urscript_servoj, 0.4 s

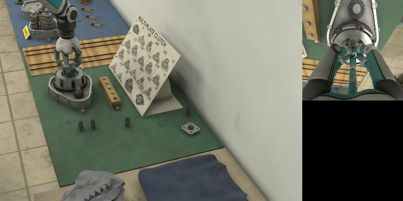R joints -39 40 95 0 44 -99, 505 360 923, 0 0 -100, -74 67 0, 14, tips 0 -15 146, 15 -5 146, 10 13 146, -8 12 145, -14 -4 145. Torso joints 724. Base. Camera 200 -1163 1859, 34 74 -58, 92 -38 6
servoj([-0.6779, 0.7016, 1.6607, 0.0045, 0.7763, -1.7321])
rq_move(232)
set_thumb([0.000, -0.015, 0.146])
set_index([0.015, -0.005, 0.146])
set_middle([0.010, 0.013, 0.146])
set_ring([-0.008, 0.012, 0.145])
set_little([-0.014, -0.004, 0.145])
set_torso([0.724])
set_base([0.000, 0.000, 0.0000])

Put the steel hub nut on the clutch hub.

servoj([-0.6791, 0.7047, 1.6587, 0.0022, 0.7757, -0.8803])
rq_move(254)
set_thumb([0.000, -0.002, 0.138])
set_index([-0.004, 0.004, 0.133])
set_middle([0.001, -0.006, 0.133])
set_ring([0.002, -0.003, 0.134])
set_little([0.002, 0.000, 0.135])
set_base([0.000, 0.000, 0.0001])
